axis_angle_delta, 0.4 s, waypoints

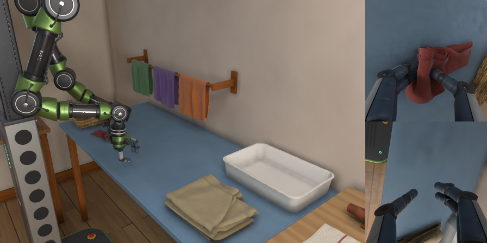R 283 -244 122, 48 20 -85, 78 34 52, 34, tips 0 -26 146, 12 25 146, -12 25 146. L 391 231 23, -6 40 -91, -11 91 41, 15, tips 0 15 142, 12 -17 144, -12 -17 144. Base. Camera -291 -1441 811, 54 75 -38, 80 -59 -3

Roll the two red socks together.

right position: 0.0 0.0 0.0; rotation: -0.87 -0.50 0.01 0.1; gripper: 3.4; thumb: 0.0 0.0 0.0; index: 0.0 0.0 0.0; middle: 0.0 0.0 0.0
left position: -0.1 0.5 -0.3; gripper: 3.2; thumb: 0.0 1.1 0.4; index: 0.0 -0.6 0.2; middle: 0.0 -0.6 0.3
base: 0.0 0.0 0.0
